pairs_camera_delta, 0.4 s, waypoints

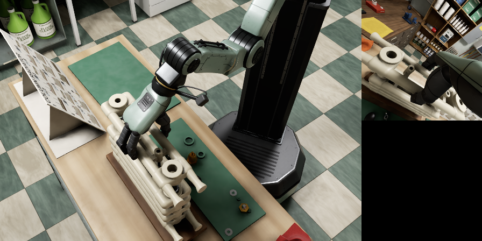R -87 58 1023, 0 60 80, -82 45 -35, 82, tips 20 6 149, 31 107 150, 9 106 150, -13 52 67. Base. Camera 1126, 0 -61 -79

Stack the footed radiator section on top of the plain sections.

position x=+1 y=-1 z=+1 rotation rx=-0.1 ry=-0.1 rz=+0.1 grip=-15 thumb thumb_x=+2 thumb_y=+42 thumb_z=-6 index index_x=-2 index_y=-22 index_z=-1 middle middle_x=-2 middle_y=-23 middle_z=-4 ring ring_x=+0 ring_y=+0 ring_z=+0 | base forward=+0 left=+0 turn_left=+0.0
